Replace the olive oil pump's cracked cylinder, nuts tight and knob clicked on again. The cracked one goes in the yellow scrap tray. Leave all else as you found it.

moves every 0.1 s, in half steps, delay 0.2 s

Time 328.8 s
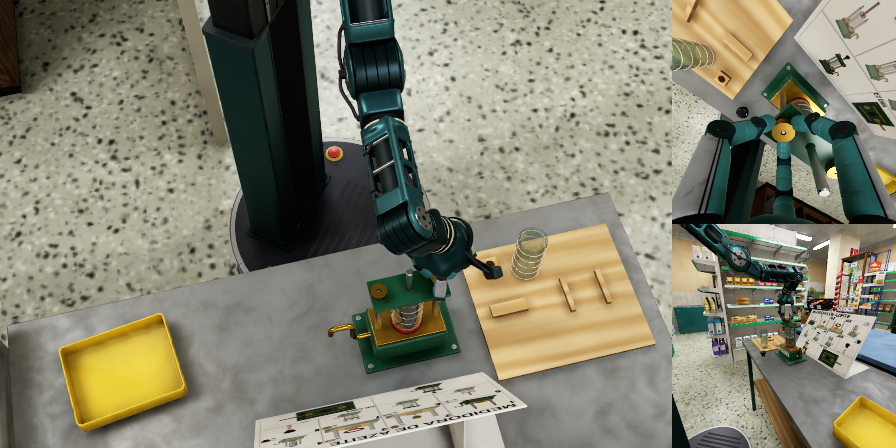C561 R533862426500600499418500443022t500480651i516509650m484509650e508790480

R500500500500494500500t500499500i500500501m500500501
R500500500500536500500t500500499i499500500m501500500
R499500501500566500500t500501500
R499502501500588500500m501499499
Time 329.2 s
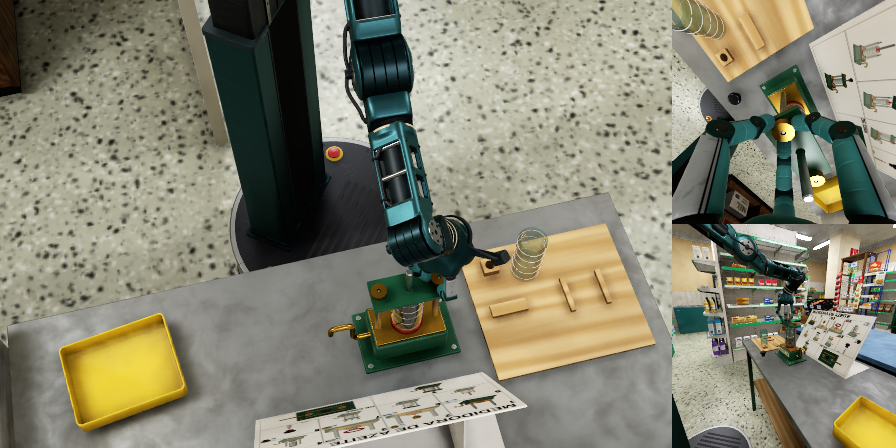C561 R533861426500600500427500432024t500478651i517510651m482510651e509784476

R500502503500602500500
R501500501500610500500i499499499
R501500501500616500500t500502499m502499499
R501500501499594499500t500503499i497498499m504498499
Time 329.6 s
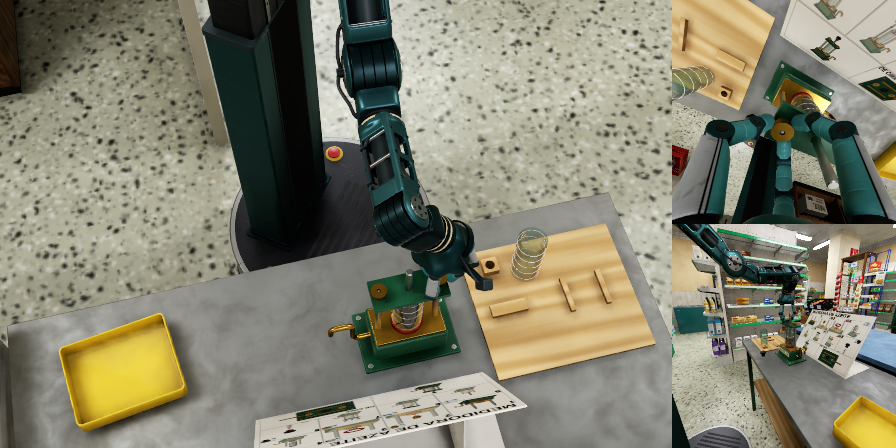C561 R533862426499600500400499490024t500478652i517510651m482510651e506799488

R503500500499548499500t500508497i490494496m511494495
Rt500511496i486492494m514492493
R501500499500502500500t500512495i485491492m515491492
R501500499500480500500t500512495i484491491m516491491
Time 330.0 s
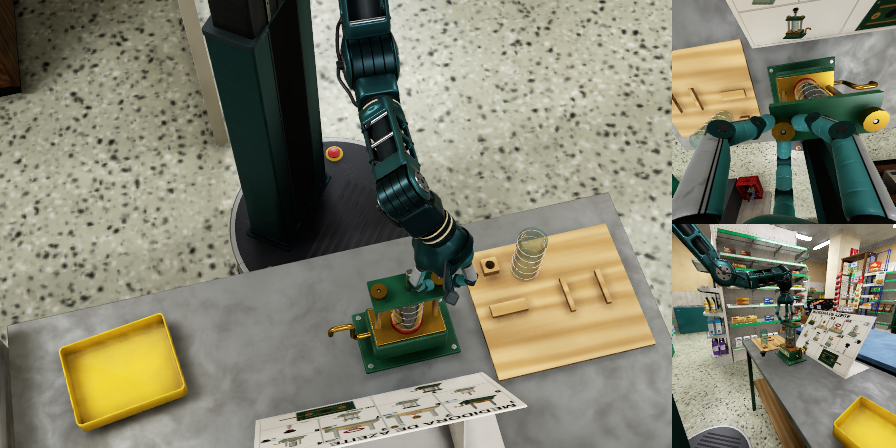C561 R533861426500600501409500542022t500480651i516509651m483510651e505808498

R501502499499436501500m516491491
R501502499499400501500
R501500499500386500500
R503500500501390499500
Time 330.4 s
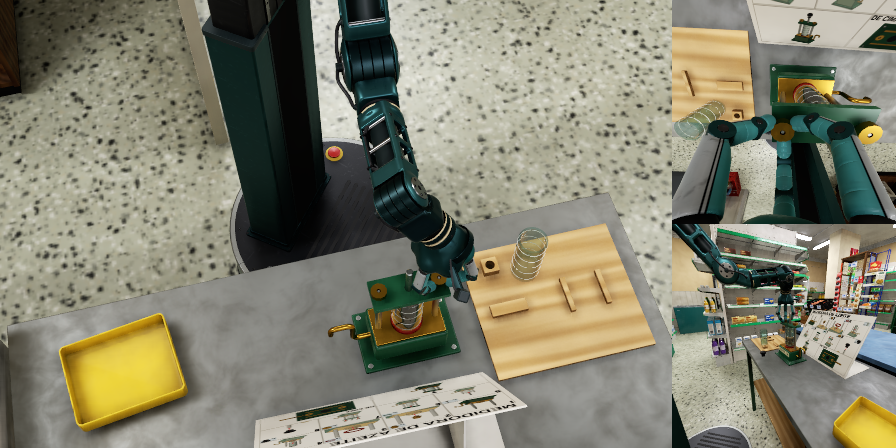C561 R533862426499600500401499515021t500480651i515509651m484509651e505806495

R503500500501402499500
R501500501503412500500
R501500501503436500500t500506497i492496496m508495496
Rt500501500i500500501m500500501
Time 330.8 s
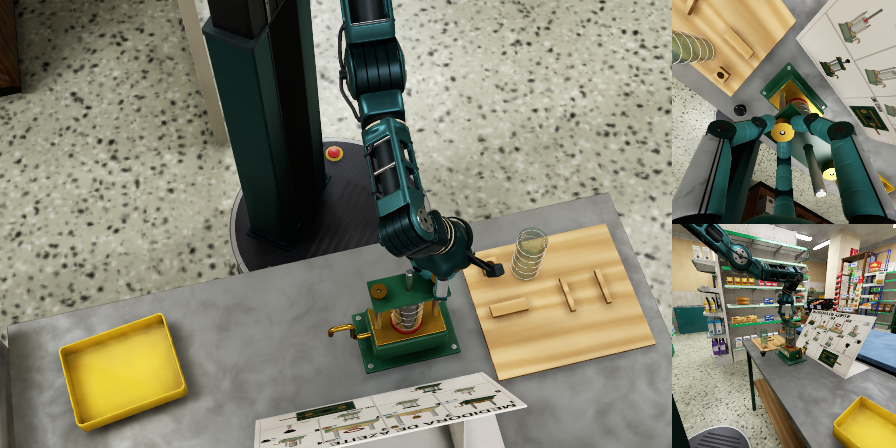C561 R533862426500600499421499438021t500480651i515509651m484509651e508789479

R501500501500510500500t500499500i501500500m499500500
R500500503500548500500
R500502503500574500500
R500502503500594500500
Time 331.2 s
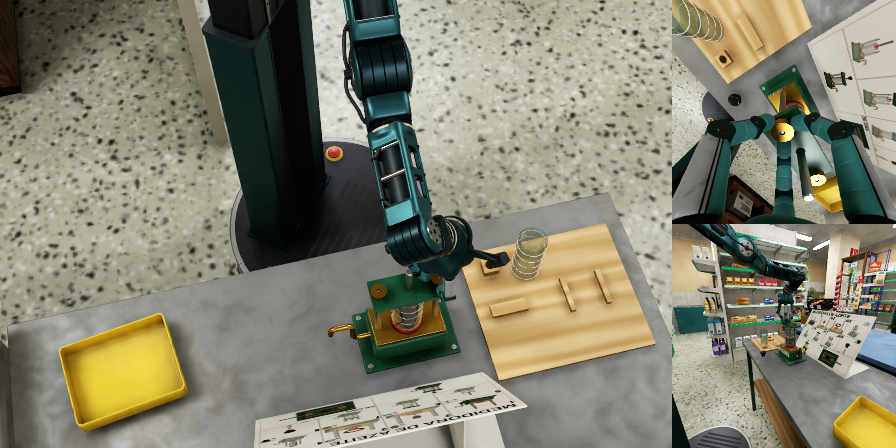C561 R533861426500600500420500440025t500478652i516509651m482511651e508789479

R501500501500608500500
R500500503500614500500
R500500503499612499500t500500501i502501501m498501501
R501500501499576499500i501501501m499500501
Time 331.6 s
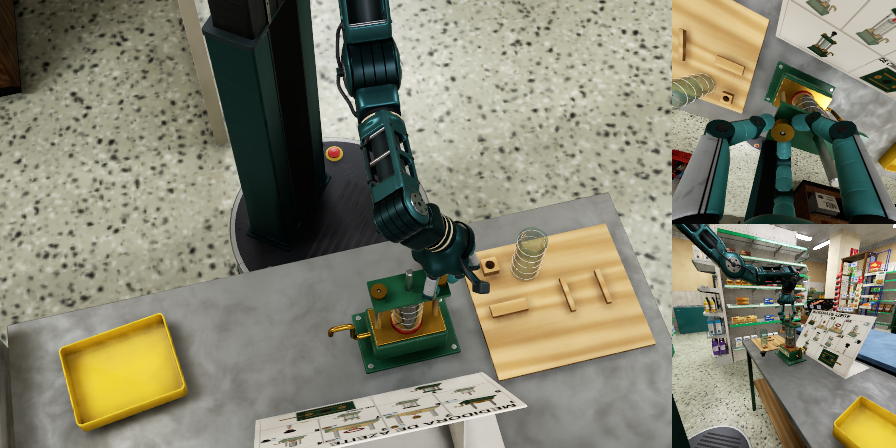C561 R533862426499600501400499509025t500478652i517510651m482511651e505804493

R503500500499532499500t500506498i494496498m507496498
Rt500511495i486492493m514492493
R500502500500498500500t500508496i489493495m510494495
R500500500500464500500t500508497i489494495
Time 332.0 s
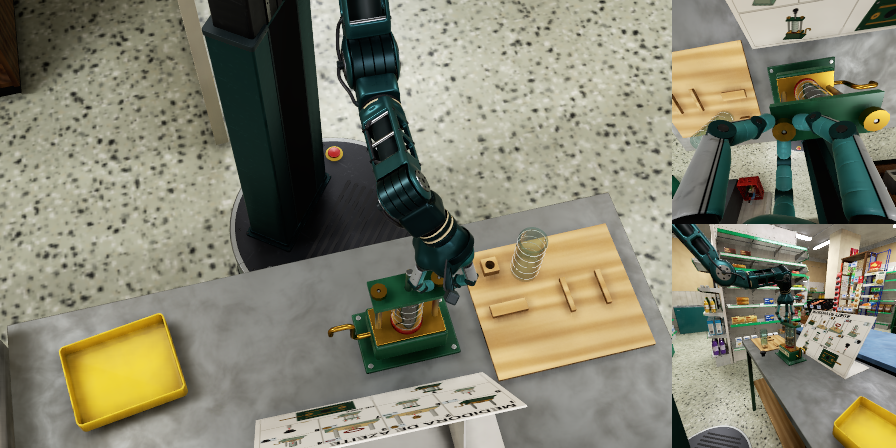C561 R533861426500600500409500543023t500480651i517510651m483510651e505808498

R499500501500420500500i488493494m510494495
R499500499500392500500t500508497
R499500499500386500500t500510496i487492493m512493494
R500500500500396500500t500511495i485491492m514492493
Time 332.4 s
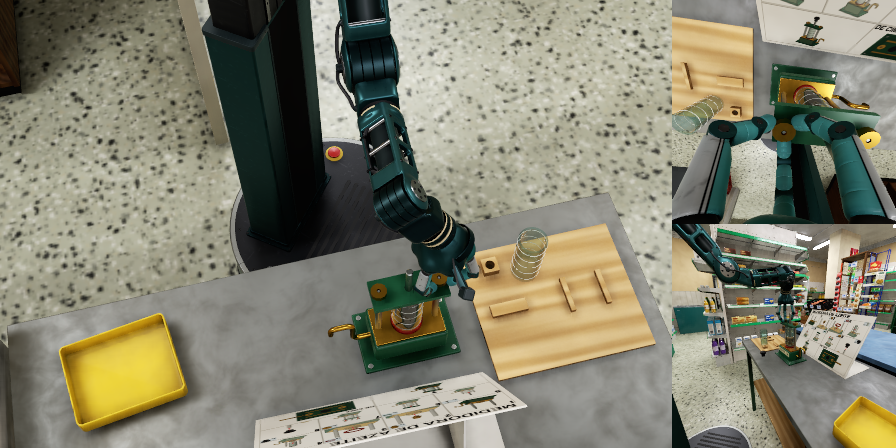C561 R533861426500600500400500507022t500480652i516509651m483510651e505805494

R499500499500408500500t500513494i484490491m516491491
R499500499501420501500t500510495i487492493m513493493
R500500500501450501500t500504499i495497498m505497498
R499500499501486501500t500499500i501500500m499500500
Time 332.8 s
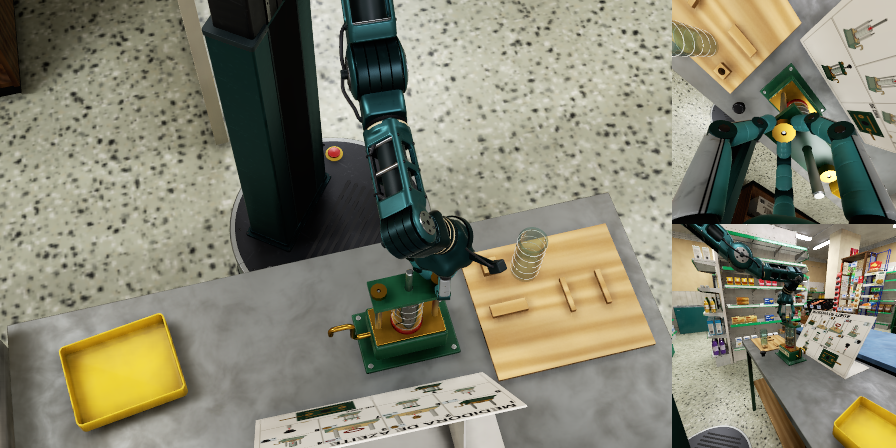C561 R533862426500600499425500434021t500481651i516509651m483510651e509787478

R499500499501528501500t500498500i501501500
R499500499500562500500
R499502501500584500500
R500500503500600500500
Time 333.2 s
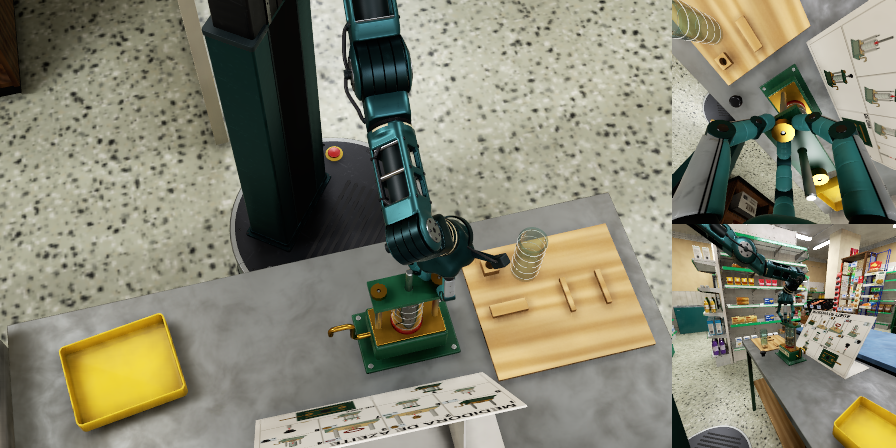C561 R533861426500600500421500439025t500479652i517510651m482510651e509786477

R500500503500610500500t500501500
R501500501499614499500
R501500501499600499500t500499501i501501501m499501501
R501500501499558499500t500505498i494496498m506497498
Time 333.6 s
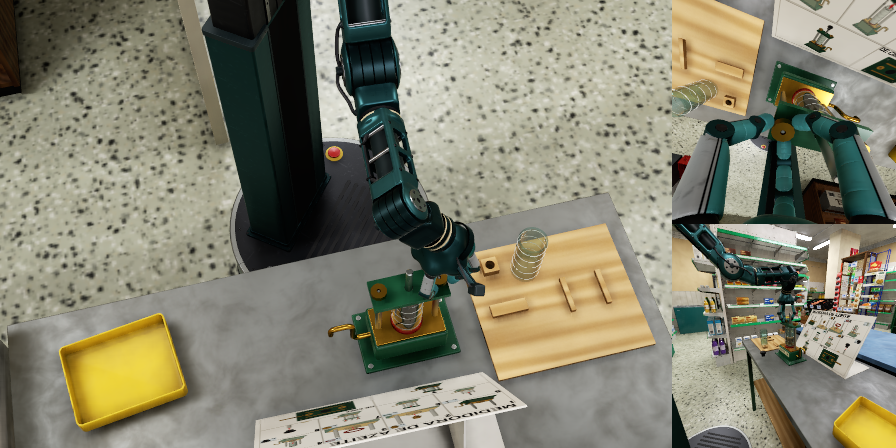C561 R533861426500600501400499507026t500478652i518510651m482510651e505802491

Rt500510496i486492494m513493494
Rt500513494i482490490m517490491
R501502499500488500500
R501500499500446500500i485491491
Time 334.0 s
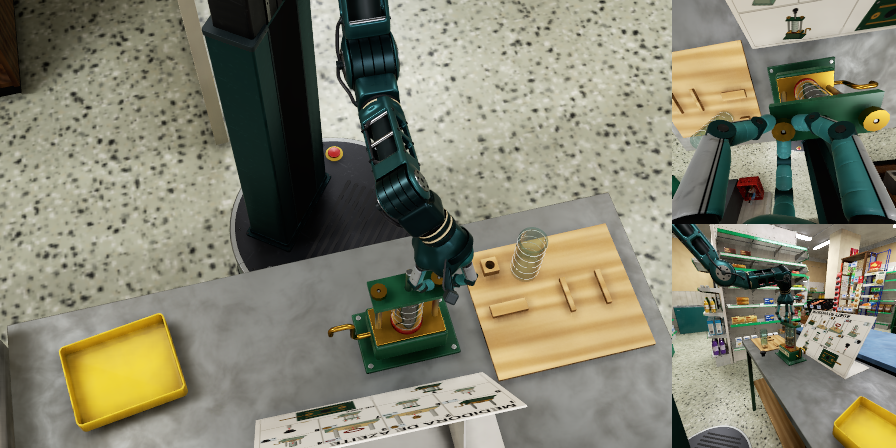C561 R533861426500600500409500542022t500480651i516509651m483510651e505808499

R501500499499406501500
R501500499500388500500
R501500499501390499500
R501500499501402499500
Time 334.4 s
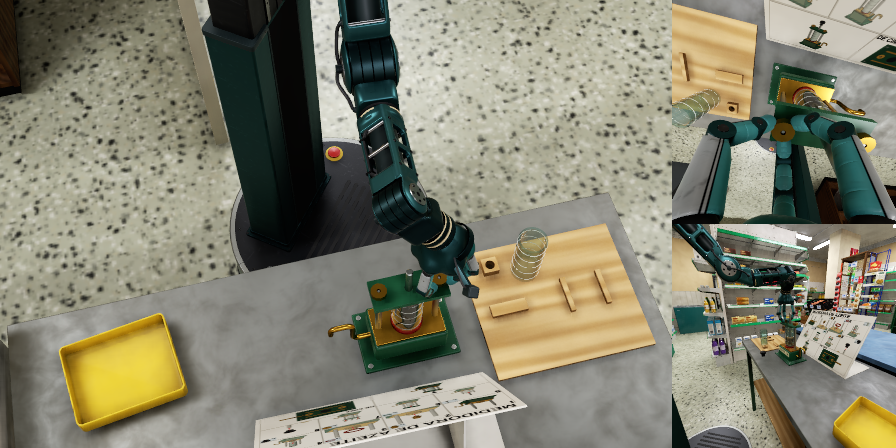C561 R533862426500600499400499498021t500481651i516509651m484509651e505804493

R501500499501414501500
R501500501501430501500
R501500501500460500500
hold
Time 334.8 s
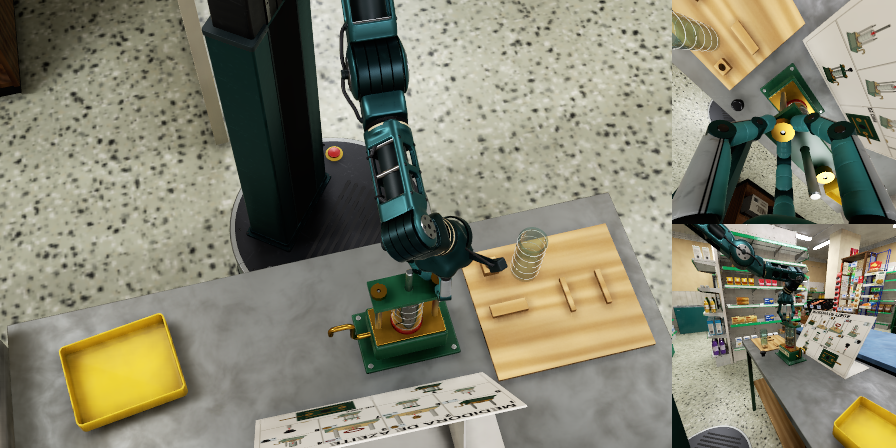C561 R533861426500600500427500432021t500480651i516509651m484509651e509785476

hold
R501500501501502501500t500510495i488493493m513492493
R501498501t500504498i495497497m505497497
Rt500499500i499500500m499500500
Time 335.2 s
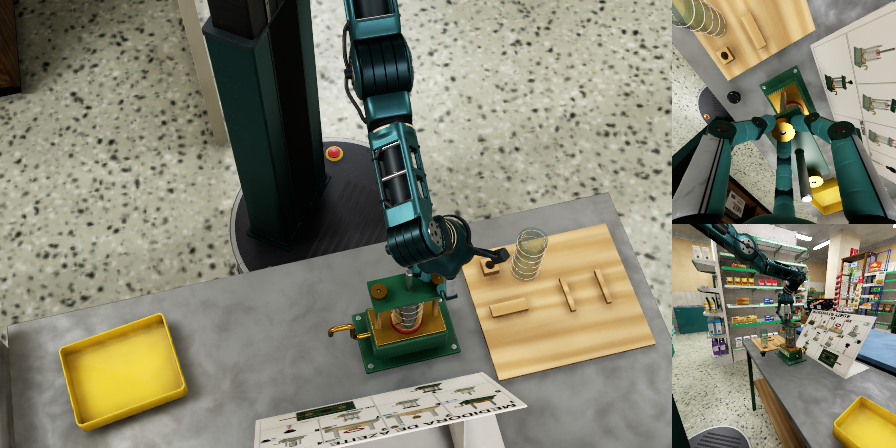C561 R533861426500600500431500428021t500481651i516509651m484509651e510783475

R501500501500506500500t500499500i501500500
R501500501499534501500t500498500i501501500m499501500
R500500503499564501500t500498500i501501500
R500500503499586499500
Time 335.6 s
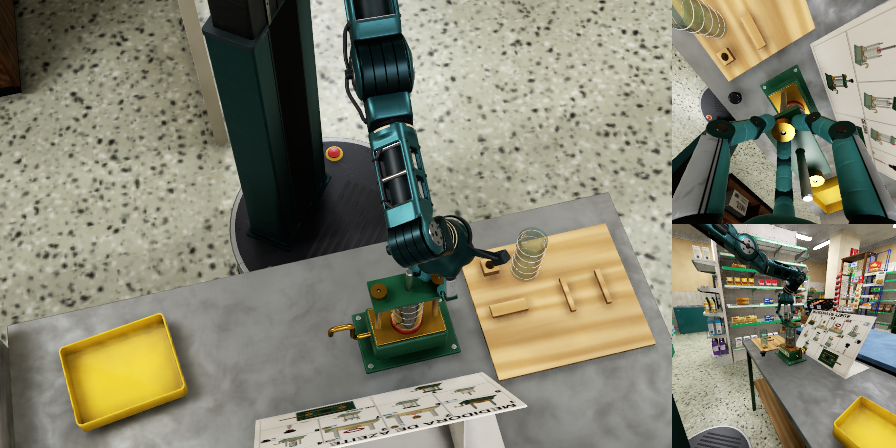C561 R533861426500600500424500435026t500479651i517510651m481511651e509787477

R499500501499600499500
R499502501500610500500
R500500503500614500500t500501500
R501500501499598499500t500501501i502501501m501499501
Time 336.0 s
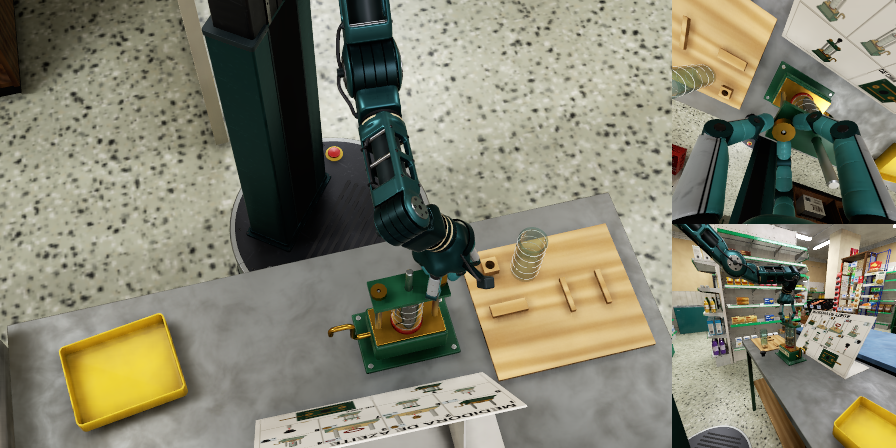C561 R533861426500600500401500488027t500477651i518511651m481511651e506799488

R503500500499554499500t500502501
Rt500502501m502499501
Rt500504501m502499501
R499502501500500500500t500504499i493496498m506497498
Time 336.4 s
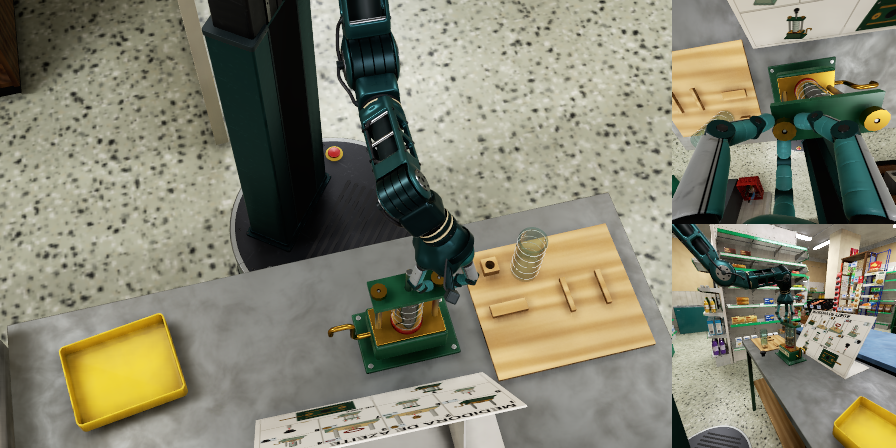C561 R533861426500600500409500542027t500479652i520512652m482510652e505808499

R499500501t500509496i487492494m512493494
R499502501500482500500t500513493i481489490m518490489
R499502501501440501500t500510495i487492494m513492493
R497500500500404503500t500508496i489493495m511493494
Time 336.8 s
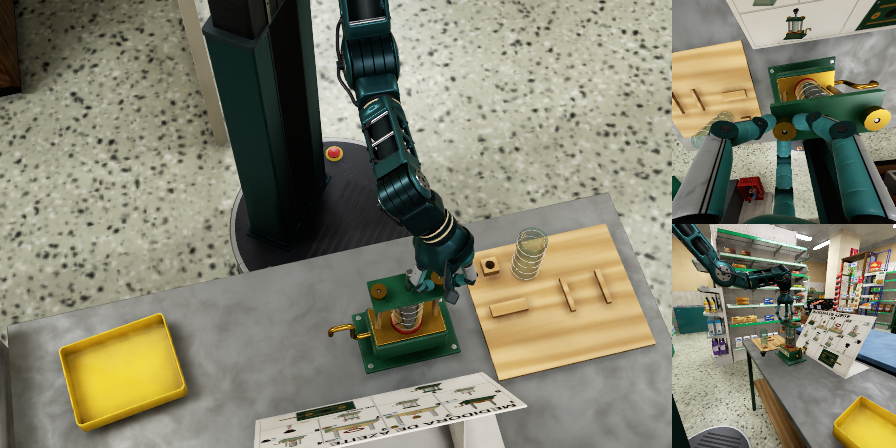C561 R533861426500600500409500542022t500481652i518510652m484509652e505808499

R499500499500388500500t500510495i487492493m513492493
R499500499501390499500t500512494i485491492m515491492
R499500499501400499500t500513494i484490491m517490491
R499500499500408500500t500512494i485491492m516490491
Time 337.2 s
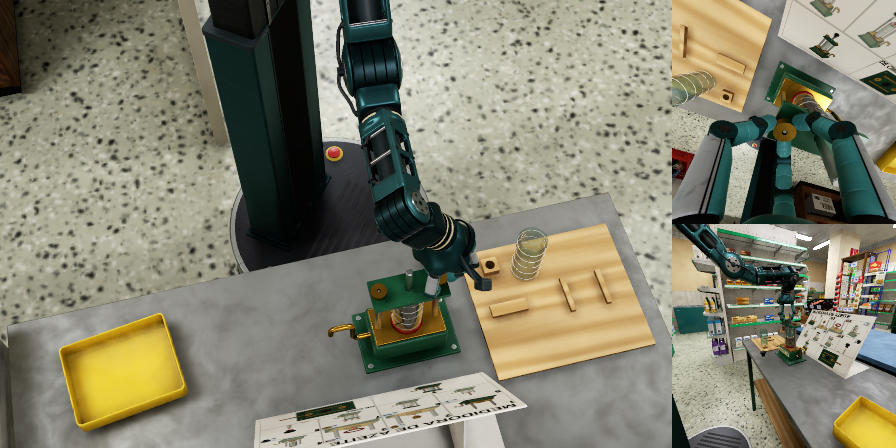C561 R533861426499600500403499476022t500481651i517510651m484509651e506801489

R500498500500434500500t500506497i492496496m508495496
Rt500499500i500500501m500500501
Ri501500500m499500500
R500500500500498500500t500498500i501501500m499501500
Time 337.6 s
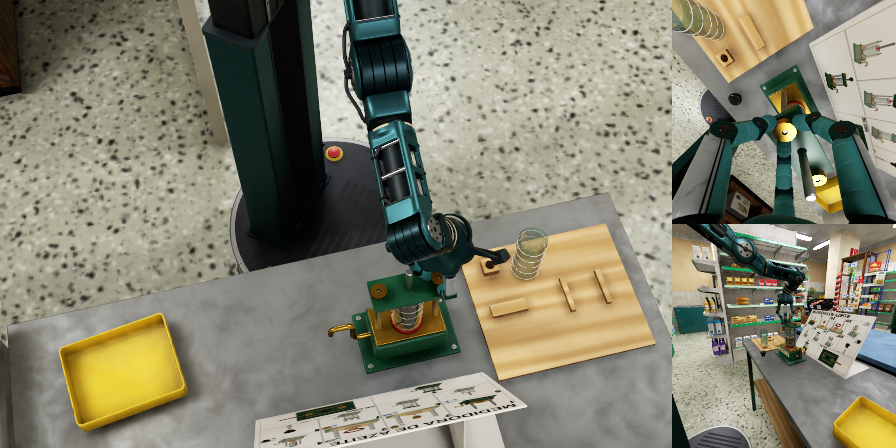C561 R533861426500600500430500428023t500480651i518510652m484510652e509785477

R500502500500520500500t500498499i502501499m498501499
R500500500501554501500t500497500i502501500m498501500
R500500500501578501500t500498500i502501500m498501500
R500500500500594500500m498501500
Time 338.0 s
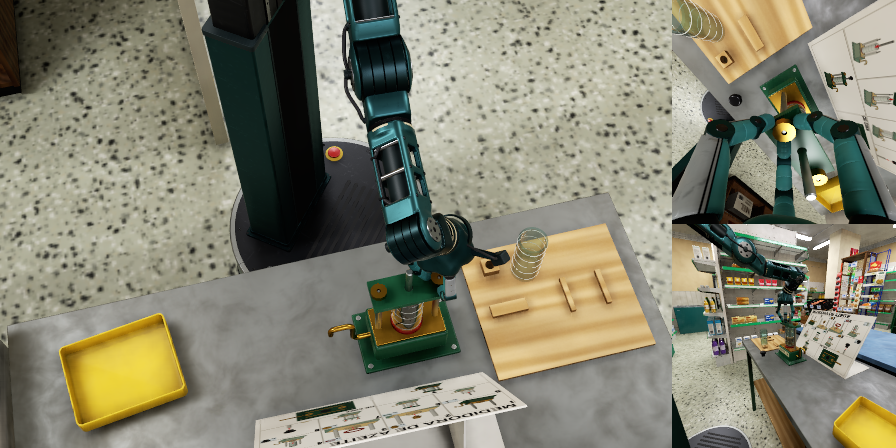C561 R533861426500600500419500441028t500478651i520511651m481511652e508790480

R500500503499606499500t500499500m498501500
R500500503499614499500m498501500
R500500503499610499500t500500501i500500501m501500501
R501500501499572499500t500503501i497498501m503498501
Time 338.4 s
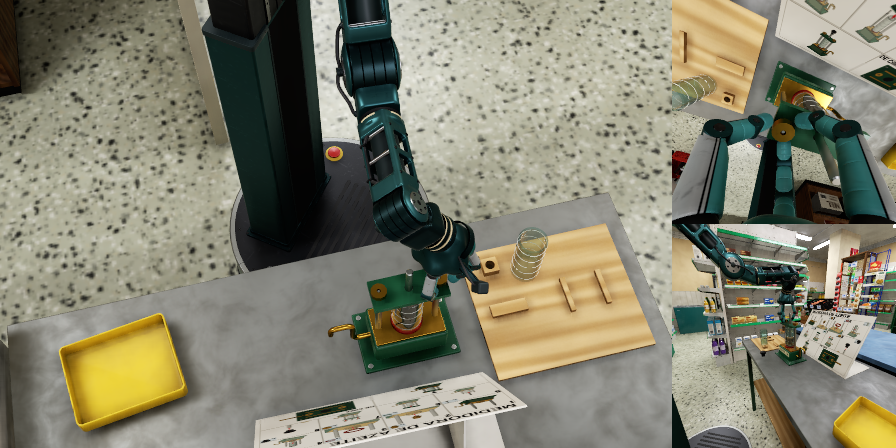C561 R533861426500600500400500501031t500476651i521512652m480512652e506801490

hold
R500502500500504500500t500504500i496498500m504498500
R500502500501502501500i497498499m503498499
R500502500501500501500t500506498i491495496m509495496
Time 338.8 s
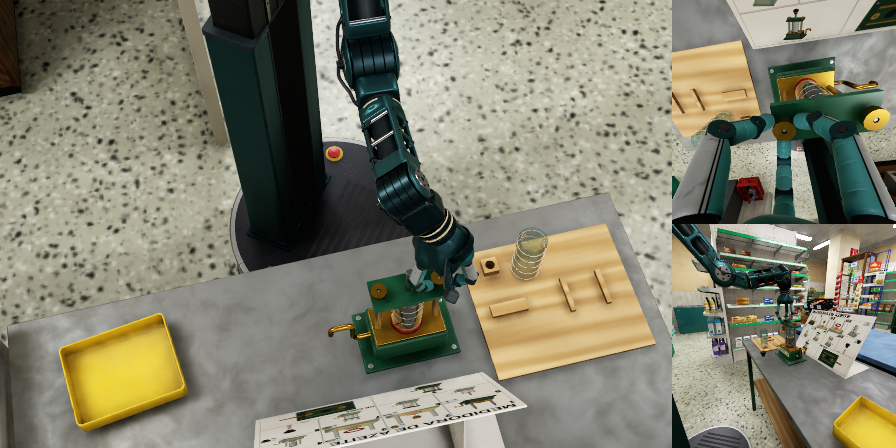C561 R533861426500600500409500542026t500479652i519511653m482511653e505808499

R500502500500492500500t500511495i485491492m516491492
R500502500500456500500t500514493i482489489m519489489
R500500500500416500500
R500500497500394500500m517490490
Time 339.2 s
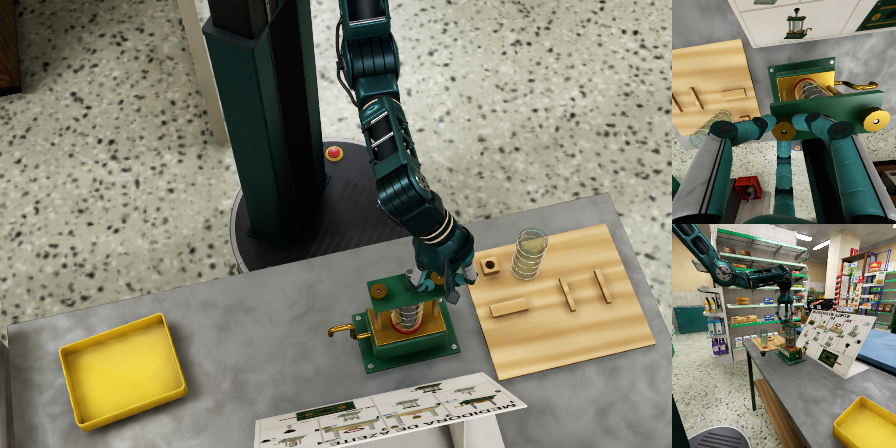C561 R533861427500600500407500538022t500481652i517510652m484509652e505808498

R500500497500388500500
R501500499500396500500
R501500499500406500500i483490491
R501500499501422499500t500508496i489493494m511493494
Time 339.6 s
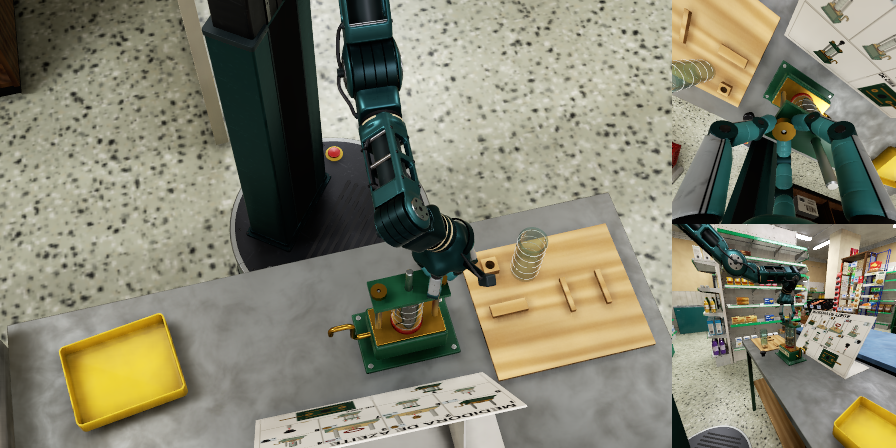C561 R533861426500600500406499465021t500481652i516510651m484509652e506798487

R503500500501456499500t500502499i497498499m503498499
Rt500499500i501500500m499500500
Rt500498500i501501500
R501500499499510501500t500498500i501501500m499501500
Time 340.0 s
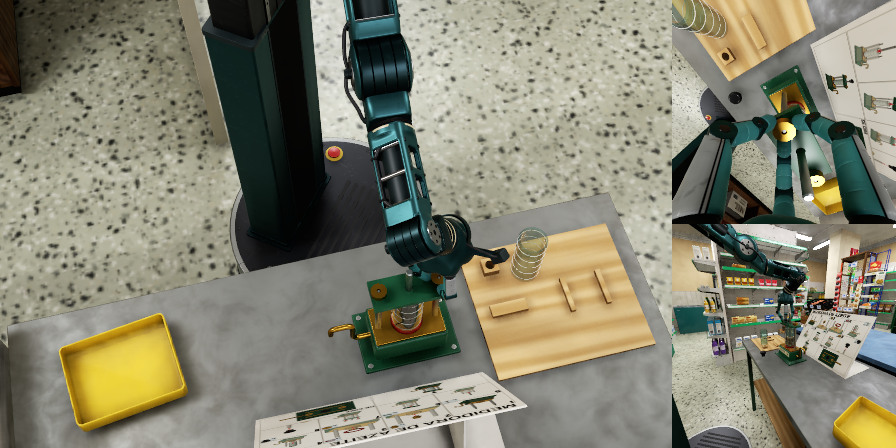C561 R533861426501600500431501428023t500480652i518510652m483510652e509784476

R501500499500540503500t500498500i502501500m498501500
R500500500501570501500t500497500i502501500m498501500
R499500501500590500500
R499500501499604499500t500499500m498501500
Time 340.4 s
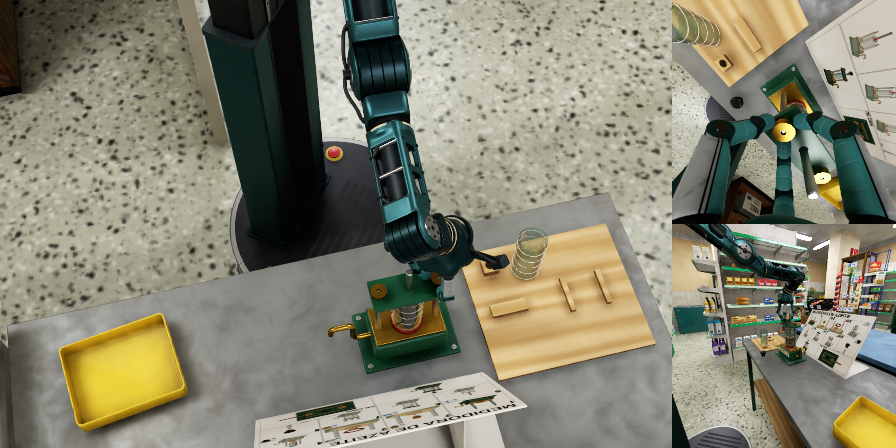C561 R533861426500600500414500448029t500477652i520511652m481511652e508792481

R500502503499612499500t500499500i501501500m498501500
R500500503500614500500i502501500
R501500501500588500500t500503500i496498500m504498500
R503500500499544499500t500503500i497498500m504498500
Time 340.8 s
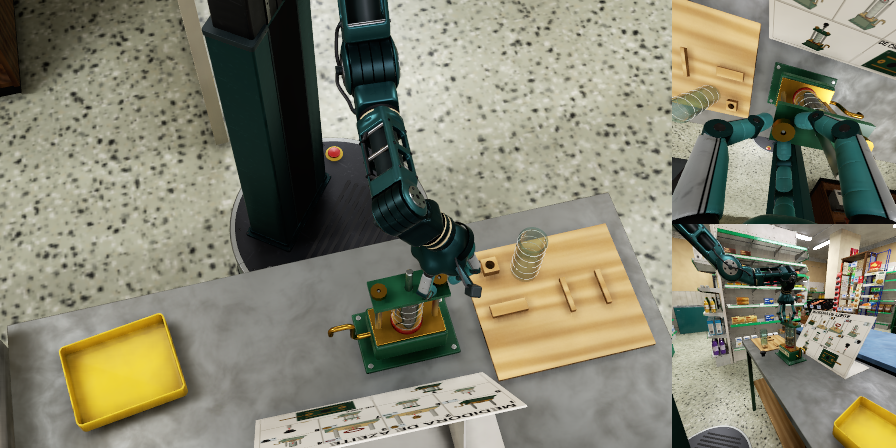C561 R533861426500600501403500524032t500476652i521512652m479512652e505806495

hold
Rt500503501i501500500m503498500
Rt500499500i498499499m501499499
Rt500504498i492496496m507496496
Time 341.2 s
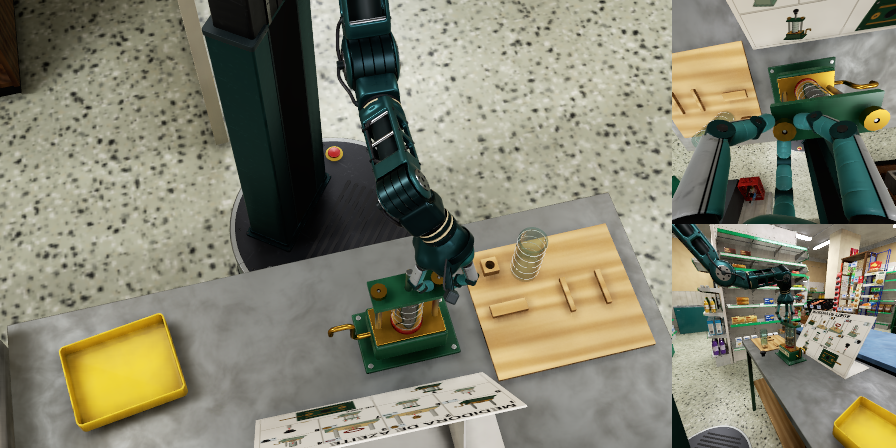C561 R533861426501600500410501543026t500479652i519511652m482510652e505808499

R499502501500474503500t500508496i487492494m513493494
R500502500500432503500t500505498i492495497m508495497
R500500500500400500500t500506498i491495496m509495496
R500500500501388499500t500507497i489494495m511494495
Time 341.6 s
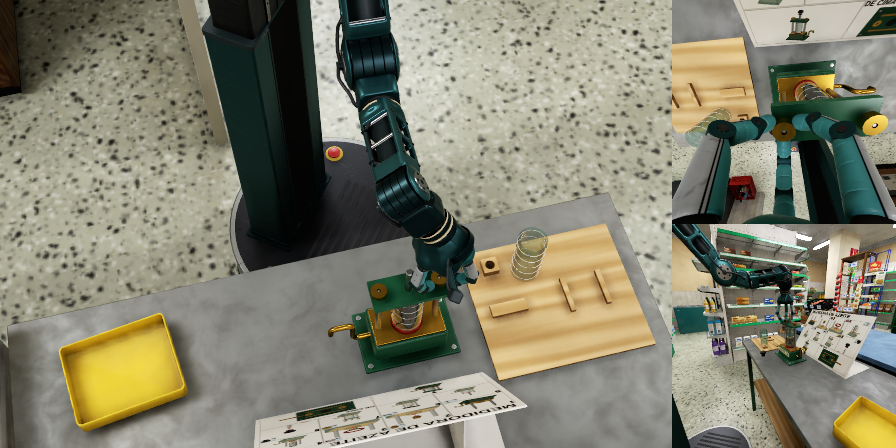C561 R533861426499600500402499522022t500480651i517510651m484509652e505806495

R500500500501390499500t500508496i487492493m513493493
R500500500500402500500t500510495i485491492m514492492
R500500500500414500500t500512494i483490490m517490490
R500498500501442501500t500511495i483490491
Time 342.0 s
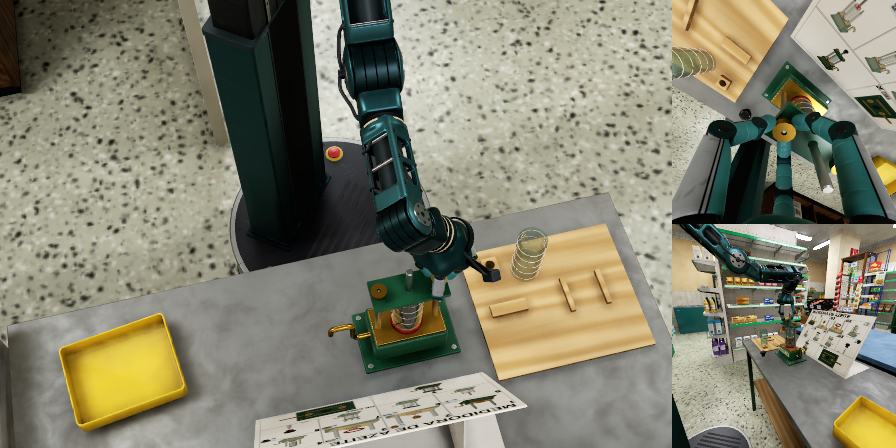C561 R533861426500600500411500455022t500481651i517510651m484509651e507796485

hold
R500500500500496500500
hold
hold
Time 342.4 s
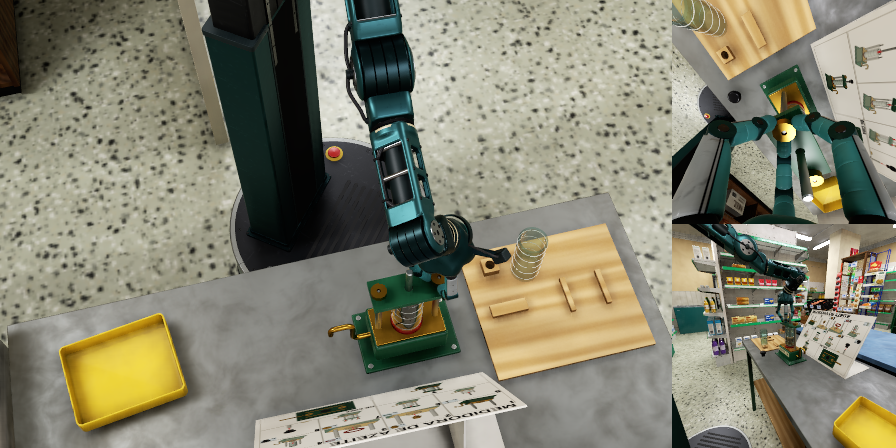C561 R533861426500600500431500428021t500481651i516510651m484509651e510784476

R500498500t500509496i486492492m515491492
R500498500501502499500t500504498i494496497m506496497
Rt500499500i501500500m499500500
R500498500500504500500
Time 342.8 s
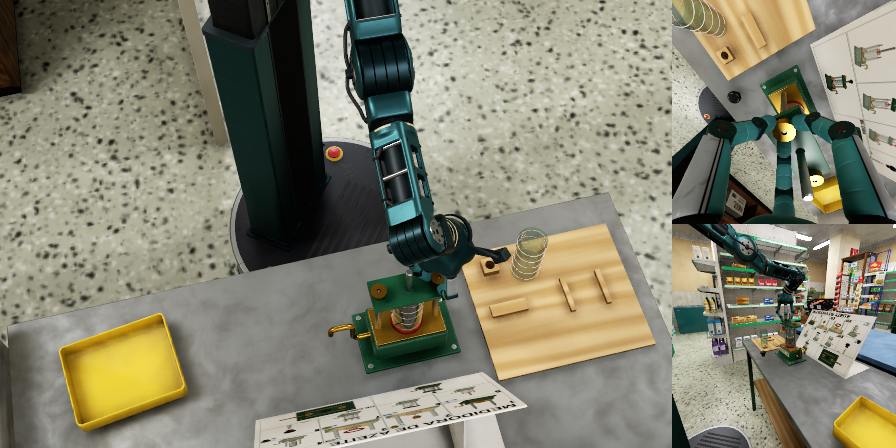C561 R533861426500600500430500428022t500481651i517510651m484509651e509784476

R500498500499534501500t500498500i501501500m499501500
R500500500500568500500t500498500i501501500m499501500
R500502503500590500500
R500500503500602500500
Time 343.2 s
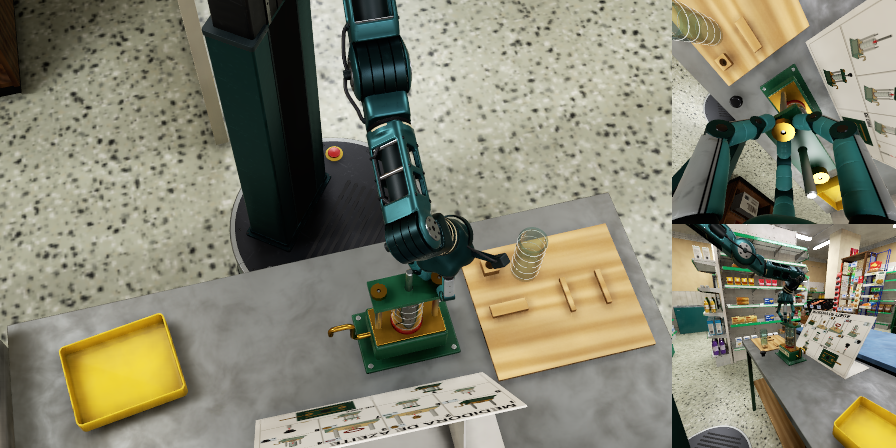C561 R533861426500600500415500447027t500478651i519511652m481511652e508792481

R500500503500610500500t500501500m500500499
R500500503500614500500t500501500i501501500m498501500
R501500501499594499500t500502502i497498501m503498501
R501500501499548499500m502499501
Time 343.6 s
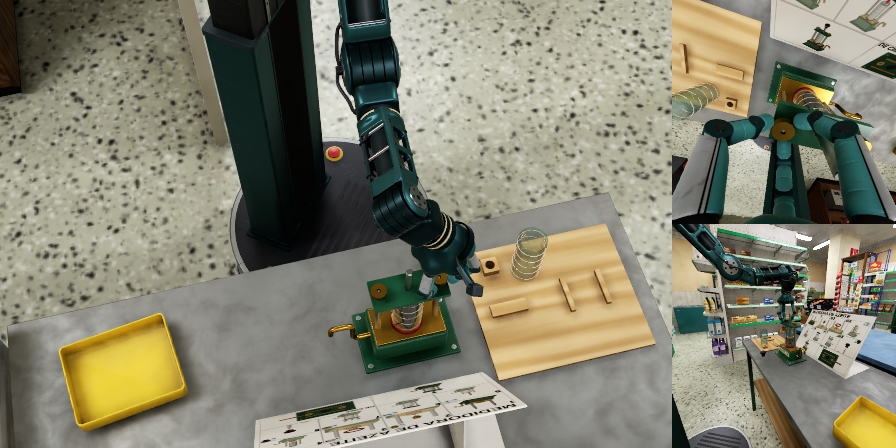C561 R533861426499600501402499522028t500478651i519511652m481511651e505805495

Rt500503501m503498501
R500502500500502500500t500502499i497498498m503499498
Rt500506497i492495496m508495496
Rt500508495i488493493m512493493
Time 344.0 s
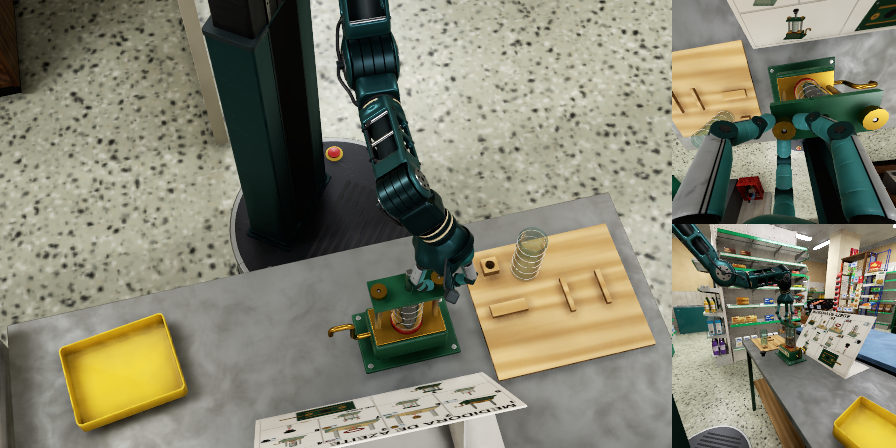C561 R533861426500600500409500542024t500480653i518510653m482510653e505808499

R500500500499478501500t500509496
R500500500499436501500t500508496
R500500500501402501500i488493494
R499500499503388500500t500508496i487493493m512493494
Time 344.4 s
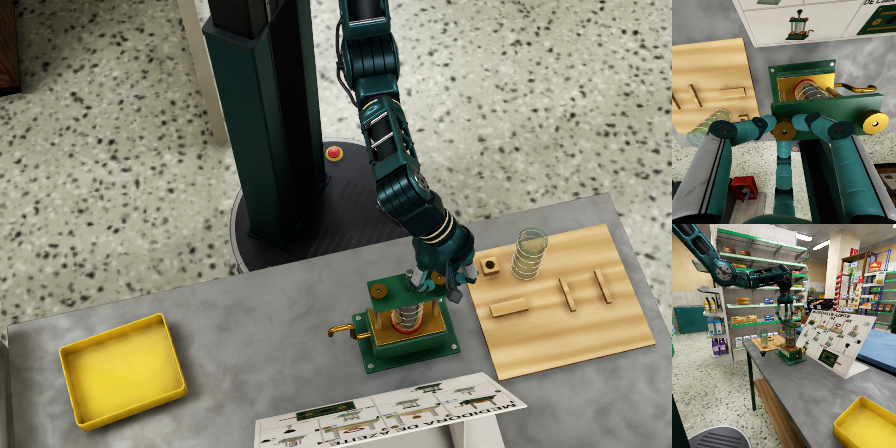C561 R533861427500600499405500532022t500481651i517510652m484509651e505808498

R500500500501390499500t500510496i485492492m514492493
R501500499501400499500t500511495i484491491m515491492
R501500499500410500500i486492492m514492492
R500498500500440500500t500504498i494496497m506497497
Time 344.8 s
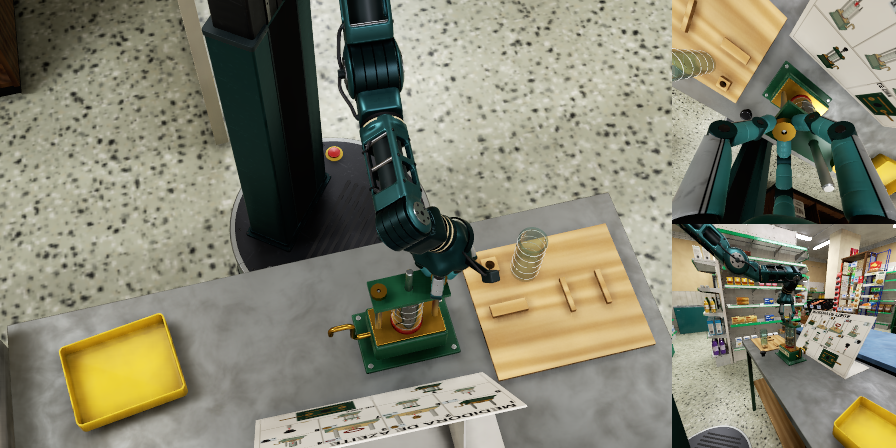C561 R533861426500600500414500449021t500481651i516510652m484509651e507793482

Rt500499500i501500500m499500500
Rt500498500
Rt500498500i501501500m499501500
R500500500500526500500t500498500i502501500m498501500
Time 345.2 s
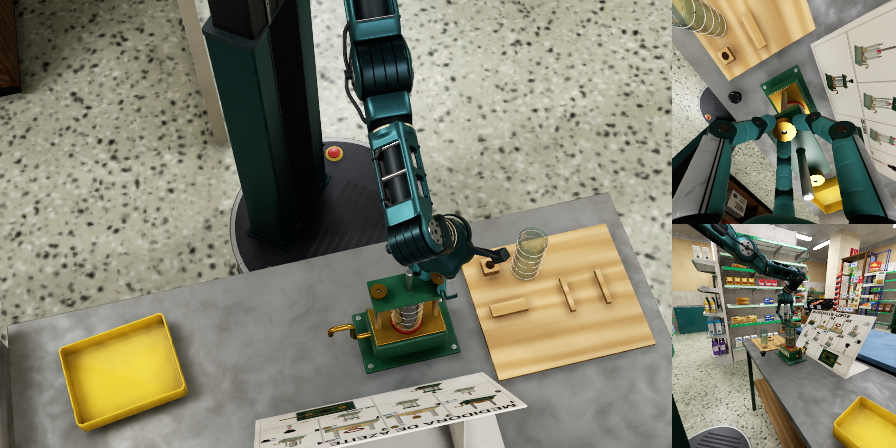C561 R533861426500600500430500428025t500479651i518510652m482510652e509785476

R501500499500562500500t500498500
R500502500500586500500
R500500503500600500500t500499500
R500500503500610500500t500499500i502501500m498501500
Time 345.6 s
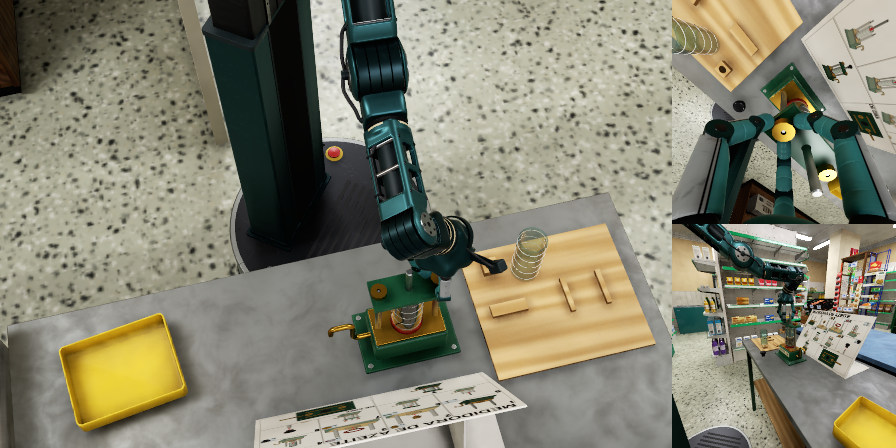C561 R533861426500600500409500459029t500477651i520511652m481511652e507795483

R500500503500616500500t500498501
R501500501499602499500t500502501i497499501m502499501
R501500501499558499500t500503501
Rt500504500i496498500
